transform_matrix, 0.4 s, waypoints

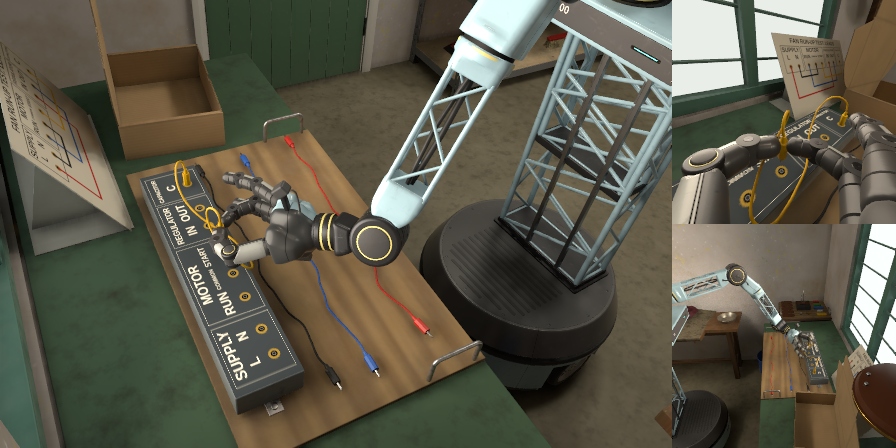R 964 -9 120, 67 -70 -24, -72 -70 1, 6, tips 0 -16 158, 30 93 177, 0 13 161, -30 93 177. Camera 1213 660 847, -42 -57 -71, -84 53 7
matrix: 0.177 -0.718 0.673 0.964 -0.169 -0.696 -0.698 -0.009 0.970 0.010 -0.244 0.120; gripper: 0.006; thumb: 0.000 -0.016 0.158; index: 0.030 0.093 0.177; middle: 0.000 0.013 0.161; ring: -0.030 0.093 0.177

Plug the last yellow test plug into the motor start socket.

matrix: 0.191 -0.718 0.670 0.964 -0.161 -0.696 -0.700 -0.009 0.968 0.026 -0.248 0.101; gripper: 0.000; thumb: 0.000 -0.009 0.154; middle: 0.000 0.000 0.153; ring: -0.030 0.094 0.177
